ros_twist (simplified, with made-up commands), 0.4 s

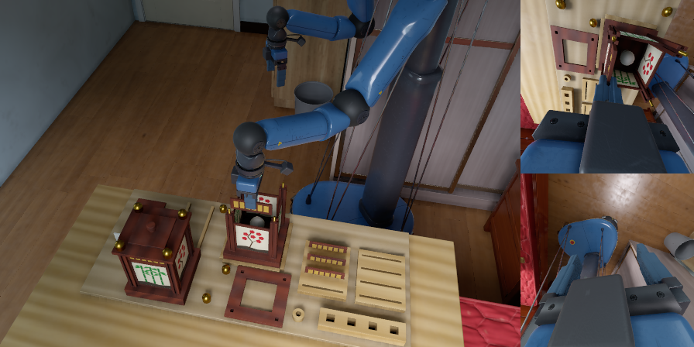R 311 -225 983, 0 0 -100, 0 -100 0, 94. L 594 364 1032, 0 0 -100, -52 -86 0, 4. Base. Camera 814 1092 1940, -22 -65 -72, -95 32 0

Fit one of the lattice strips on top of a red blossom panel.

right_twist: {linear: {x: 0.000, y: 0.000, z: 0.000}, angular: {x: 0.00, y: 0.00, z: 0.00}}
right_gripper: {position: 0.094}
left_twist: {linear: {x: 0.001, y: -0.001, z: -0.013}, angular: {x: 0.00, y: 0.00, z: 0.00}}
left_gripper: {position: 0.000}
cmd_vel: {linear: {x: 0.000, y: 0.000}, angular: {z: 0.000}}
